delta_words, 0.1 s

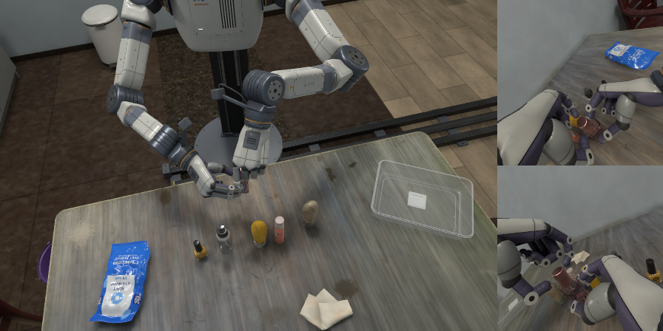R -65 744 502, 91 42 5, 6 0 -100, 15, tips 15 29 124, 23 59 125, 9 59 125, -10 42 56, -22 42 51. L -52 700 500, -7 100 2, 26 0 97, 20, tips 17 -22 107, 17 -70 108, 6 -43 67, -10 -42 60, -22 -40 54. Base. Camera 888, -5 80 60, 100 6 0

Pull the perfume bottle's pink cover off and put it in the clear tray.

R right 0 close 15t503528489i498488496m497484492r500501500l501499500 L left 1 down 11 away 1 tipaway 1 ccw 6 tipleft 7t500499499i500499500m500500506r500502504l501502503 B500500500
